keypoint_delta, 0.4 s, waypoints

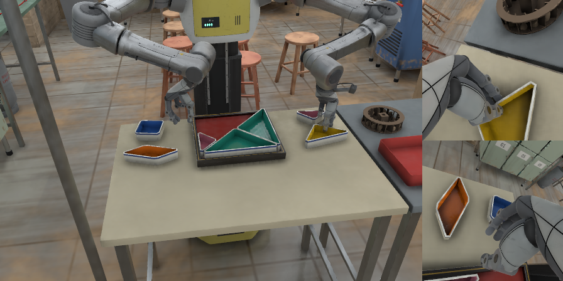R -120 635 1064, 14 99 -7, -91 16 38, 33, tips 14 26 134, 26 74 135, 6 74 135, -11 43 71. L 379 716 1114, -13 95 -27, -43 -30 -85, 2, tips 17 -39 134, 26 -57 136, 7 -58 135, -11 -43 71. Base. Camera 746, -2 56 83, 100 4 0

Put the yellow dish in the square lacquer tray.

R443505573476494453519499490t500501500i500500500m500500500r500500500 L500499500502501504498498497t503474491i497513495m499508495r500500495 B500500500
